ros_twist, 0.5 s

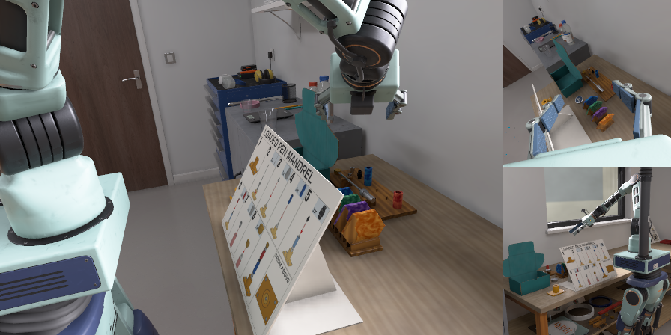R 572 60 328, 37 74 -56, 89 -46 -2, 110. Base. Camera 238 -521 501, 18 90 -39, 97 -23 -9

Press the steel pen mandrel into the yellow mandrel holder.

twist: {linear: {x: 0.135, y: 0.168, z: -0.094}, angular: {x: -0.29, y: 0.10, z: 0.26}}
gripper: {position: 0.110}
cmd_vel: {linear: {x: 0.000, y: 0.000}, angular: {z: 0.000}}
